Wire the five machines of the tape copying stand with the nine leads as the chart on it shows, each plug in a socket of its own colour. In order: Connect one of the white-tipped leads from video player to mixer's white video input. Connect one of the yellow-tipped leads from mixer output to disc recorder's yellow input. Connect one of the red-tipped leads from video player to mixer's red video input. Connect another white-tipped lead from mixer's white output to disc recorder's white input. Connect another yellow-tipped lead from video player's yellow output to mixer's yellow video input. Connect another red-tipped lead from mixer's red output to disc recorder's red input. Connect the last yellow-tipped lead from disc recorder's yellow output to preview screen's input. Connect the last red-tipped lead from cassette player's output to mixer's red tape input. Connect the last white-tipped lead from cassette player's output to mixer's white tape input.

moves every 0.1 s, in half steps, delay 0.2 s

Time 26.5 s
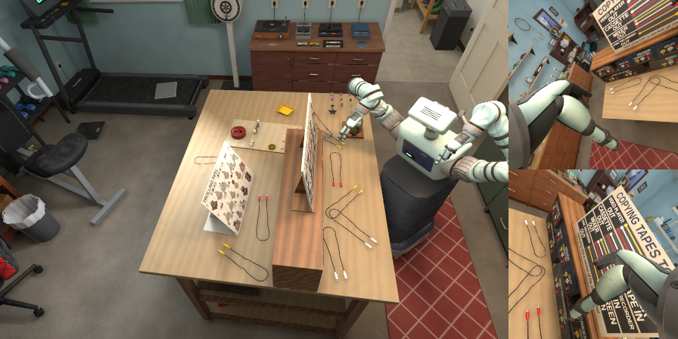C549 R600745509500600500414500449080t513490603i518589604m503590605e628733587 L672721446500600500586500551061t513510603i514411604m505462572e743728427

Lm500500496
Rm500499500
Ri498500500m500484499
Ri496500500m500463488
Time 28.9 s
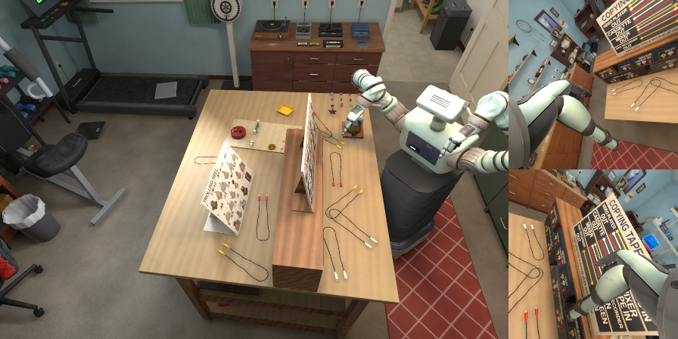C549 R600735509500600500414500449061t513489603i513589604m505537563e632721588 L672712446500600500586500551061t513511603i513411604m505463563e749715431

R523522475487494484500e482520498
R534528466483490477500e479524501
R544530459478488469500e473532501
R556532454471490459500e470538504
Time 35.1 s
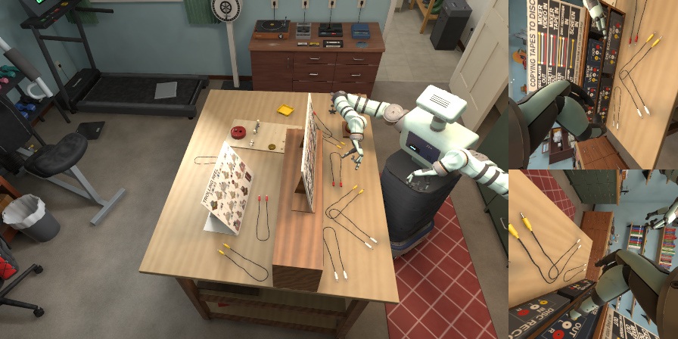C549 R609796511440571464551500414061t513489603i513589604m505537563e619774617 L657769443475586456586500450010t515476591i515445592m505463563e750749408

L492560497489530511500
L492560497490532510500
L492558494491532511500
L493552496493528513500
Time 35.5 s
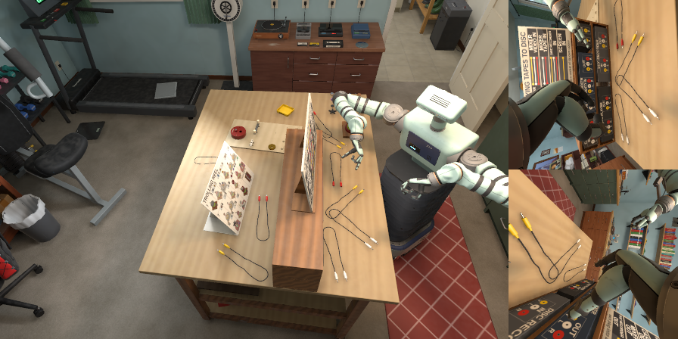C549 R609796511440571464551500414061t513489603i513589604m505537563e619774617 L654782443458580456572500431010t514477591i515445592m505463563e754755406

L496546496494522511500
L499534496496516507500
L500520497499510504500
L503510497499506501500
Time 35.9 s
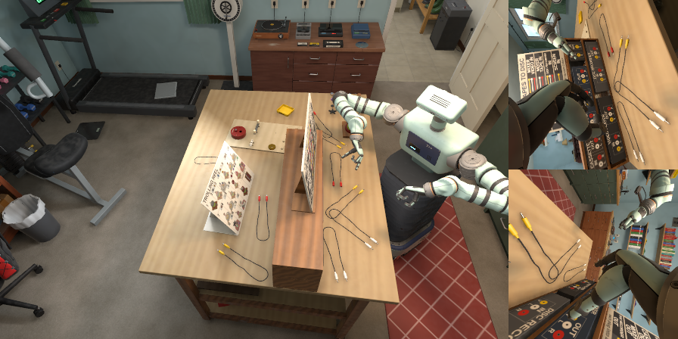C549 R609796511440571464551500414061t513489603i513589604m505537563e619774617 L651794443443573462556500417010t514477591i515445592m505463563e756760405

L506504497499502501500
hold
hold
hold
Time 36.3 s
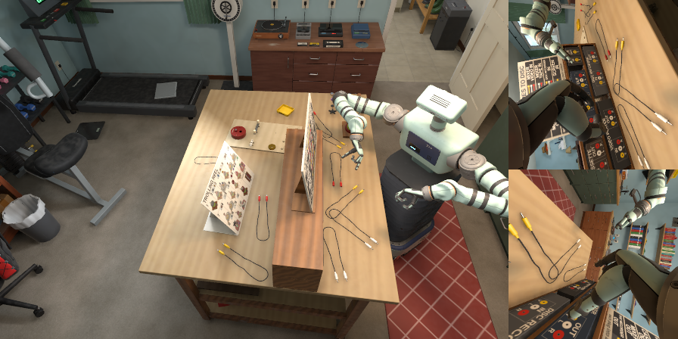C549 R609796511440571464551500414061t513489603i513589604m505537563e619774617 L650796443440571464551500414010t514477591i515445592m505463563e756762405

hold
L506502497
L507504496
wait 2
R503506489500504500500t500501500i500499500 L504504496501496499500
R500512477501510499500t500506501i500494501 L500508494501490499500
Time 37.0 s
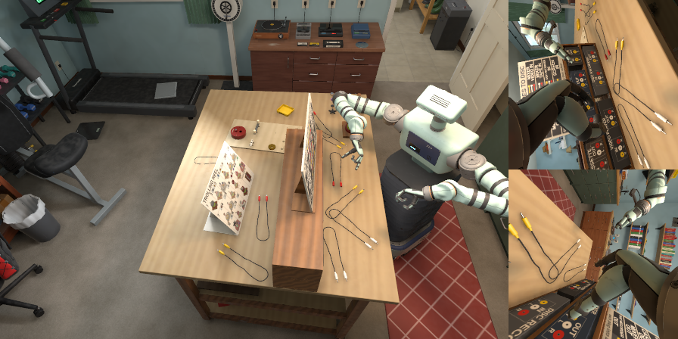C549 R609796511440571464551500414061t513489603i513589604m505537563e619774617 L650796443440571464551500414010t514477591i515445592m505463563e757762405

R496522462503516497500t500509499i500489497 L496514490501484499500
R495530449503520497500t500512494i500485489 L492518489501476499500
R495528446501522499500t500513488i500487487 L490522487501470499500e434518489
R496524453501520499500t500511488i500490490 L487524487501466499500
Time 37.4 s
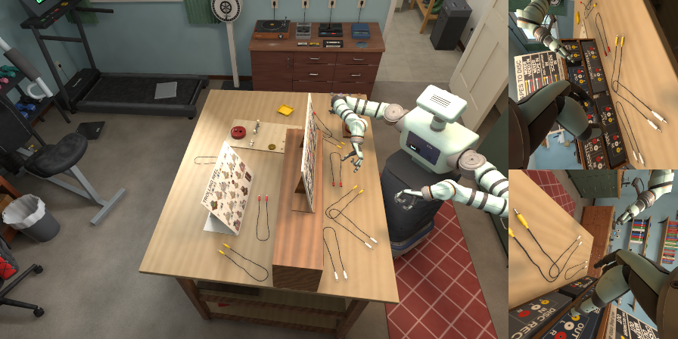C549 R608799507439573469545500411051t513495604i513582604m505537563e616777610 L650798442443572460557500418010t514477591i515445592m505463563e755762405

R499516470501512499500t501511492i501490496 L487526487501466499500
R503508486500506500500t501511496i501490499 L487524487504466499500
R506504494t501509499 L489524489504464499500
Rt501509499i501495500 L487524487501464499500
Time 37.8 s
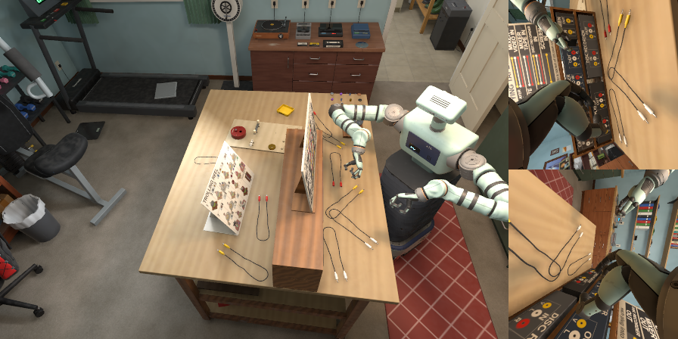C549 R605804497436574478533500406028t513511592i513565591m505537563e611781598 L646803439456574449575500434010t514477591i515445592m505463563e747766403

Rt500504500i500499500 L487526487501466499500
Rt499503498i501492497m500500498 L487526487503466500500
Rt499497500i500498500m500500499 L487526487503464500500
Rt500501500i500499501 L487526487503464500500
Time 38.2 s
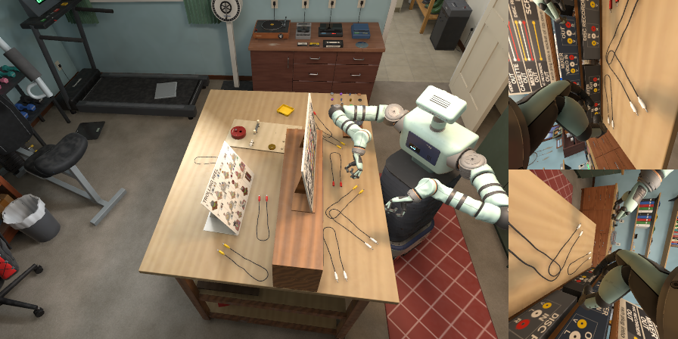C549 R605804497436574479532500405013t514521590i514558591m505537563e611782597 L643808436472576441590500457010t514477591i515445592m505463563e736770403

Rt501504499i501496499 L486526489503466500500
Rt501513496i502488495m500500498 L486526489504466499500
Rt501501500i500501500m500500501 L487526487504466499500
Rt500497502 L487526487503466500500
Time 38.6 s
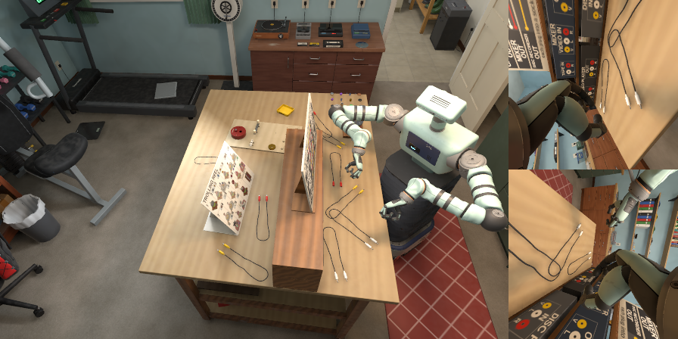C549 R605804497436574479532500405010t514523590i515554591m505537562e611782597 L640814433489577437599501483010t514477591i515445592m505463563e725774405

Ri499507503 L487526487503464500500
L487524487503464500500
L486524489503466500500
L486526489503466503500
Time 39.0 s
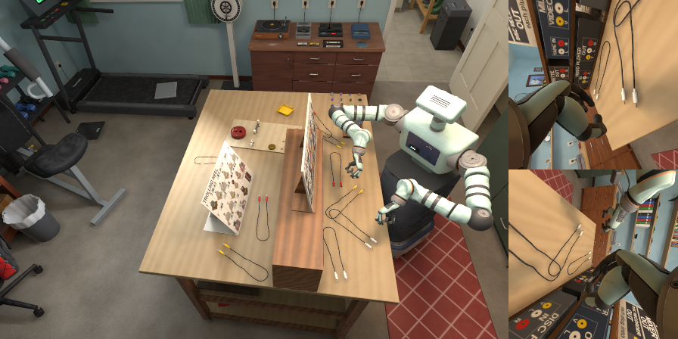C549 R605804497436574479532500405008t515524590i515554591m505536562e611782597 L636819430506579439599500510010t514477591i515445592m505463563e715777408

L487526487503466503500
L489526489504466501500
L489528489503468503500
L490532490501472501500
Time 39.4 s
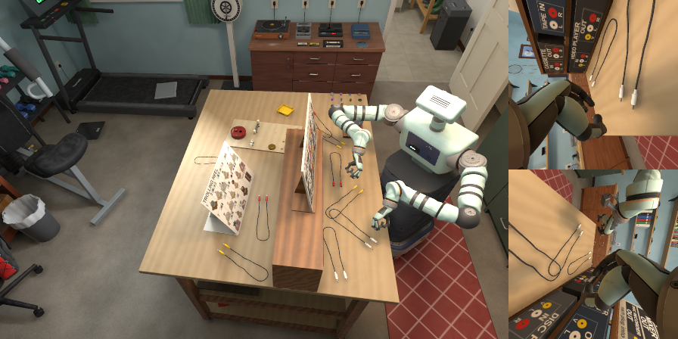C549 R605804497436574479532500405010t514523591i515555591m505537562e611782597 L633825428522581445593500536010t514477591i515445592m505463563e706779412

L494540494501480501500
L499548496501488501500
L501550496501494501500
L504548499
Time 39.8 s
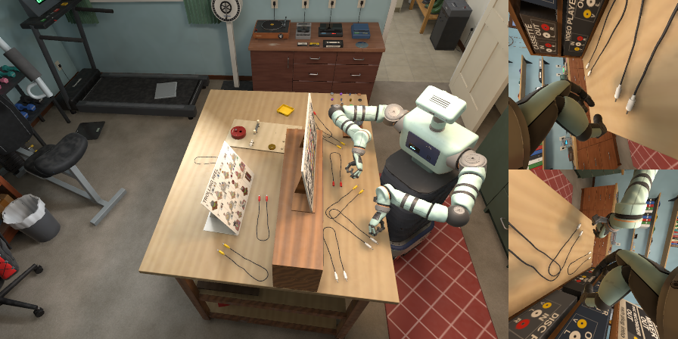C549 R605804497436574479532500405010t514523591i515555591m505537562e611782597 L630832426532582452583500555010t514477591i515445592m505463563e700783417

L506534500e474518522
L504522501
L504510501
hold
